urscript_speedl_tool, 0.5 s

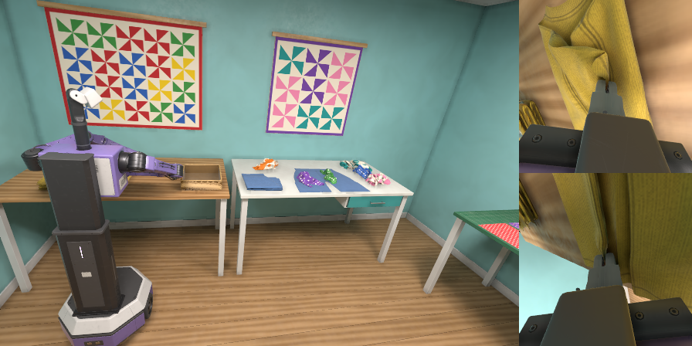R -970 860 1479, -70 71 -11, 70 71 10, 3. L -953 852 1754, -53 82 22, 76 57 -32, 2. Base. Camera 881, 4 39 92, 100 -9 0

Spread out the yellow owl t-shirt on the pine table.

speedl(in_tool([0.000, 0.004, -0.008, 0.00, 0.00, 0.00]), a=5) # right
rq_move(240) # right
speedl(in_tool([0.001, 0.002, -0.005, 0.00, 0.00, 0.00]), a=5) # left
rq_move(255) # left
set_base([0.000, 0.000, 0.000])
